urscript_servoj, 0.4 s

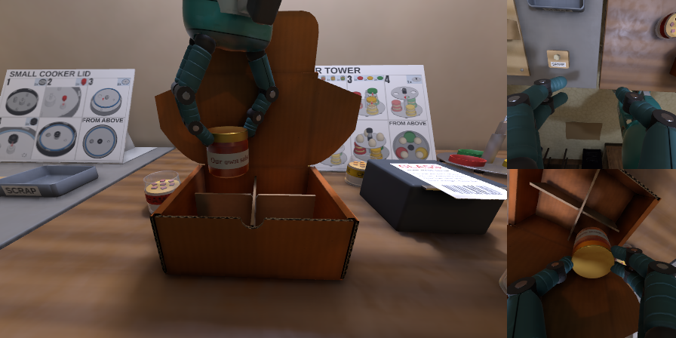R joints 108 36 -73 100 91 -84 -32, 439 42 141, 16 10 -98, -50 86 0, 45, tips 0 -31 145, 12 31 146, -12 32 146. L joints 99 101 -69 119 -69 95 -49, 365 359 204, 1 0 -100, -1 -100 0, 62, tips 0 40 145, 12 -39 146, -12 -39 147. Torso joints 467. Base. Head 2 21. Camera 200 3 176, 93 3 -36, 3 -100 0
servoj([1.8901, 0.6292, -1.2794, 1.7502, 1.5945, -1.4724, -0.5624]) # right
rq_move(164) # right
set_thumb([0.000, -0.031, 0.145]) # right
set_index([0.012, 0.031, 0.146]) # right
set_middle([-0.012, 0.032, 0.146]) # right
servoj([1.7347, 1.7706, -1.2085, 2.0700, -1.1987, 1.6544, -0.8549]) # left
rq_move(130) # left
set_thumb([0.000, 0.040, 0.145]) # left
set_index([0.012, -0.039, 0.146]) # left
set_middle([-0.012, -0.039, 0.147]) # left
set_torso([0.467])
set_base([0.000, 0.000, 0.0000])
set_head([0.0274, 0.3660])

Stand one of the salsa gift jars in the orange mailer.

servoj([1.8433, 0.6131, -1.3097, 1.7455, 1.5411, -1.4390, -0.5478]) # right
rq_move(193) # right
set_thumb([0.000, -0.003, 0.135]) # right
set_index([0.012, 0.007, 0.139]) # right
set_middle([-0.012, 0.008, 0.139]) # right
rq_move(129) # left
